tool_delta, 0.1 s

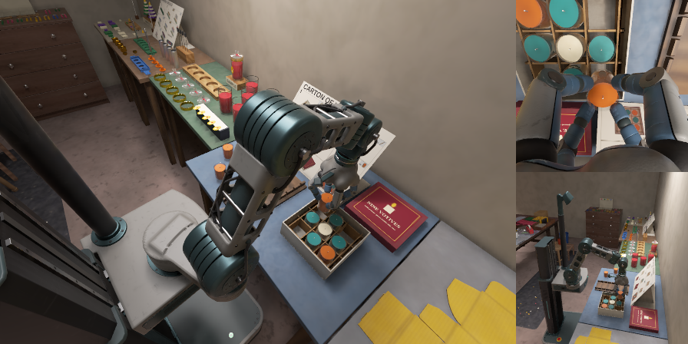R 242 569 432, 0 100 0, 12 0 99, 40, tips 0 -29 157, 31 0 157, 0 30 157, -28 0 157. Base. Camera 694, 3 73 68, 100 -4 0

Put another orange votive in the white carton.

R500500518500500500485t500512495i482500492m500481492r518500492 B500500500
